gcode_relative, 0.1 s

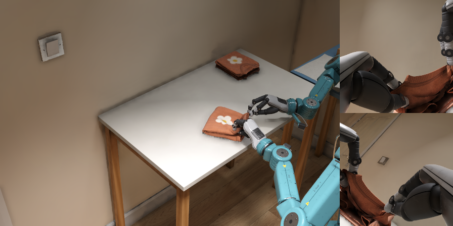R 503 -62 53, 75 40 -53, 51 16 84, 0, tips 13 50 122, 21 45 124, 3 53 127. L 522 50 52, 73 -43 -53, -52 17 -84, 0, tips 15 -38 125, 22 -51 126, 5 -50 125. Base. Camera 182 1312 1097, 35 -71 -60, -90 -44 0

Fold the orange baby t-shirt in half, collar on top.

T1 G91 G1 X-1.7 Y-0.4 Z-0.9 A0.1 B-0.5 C0.0 S0.0
T2 G91 G1 X-0.8 Y-0.5 Z-1.3 A-0.1 B-0.4 C0.0 S0.0
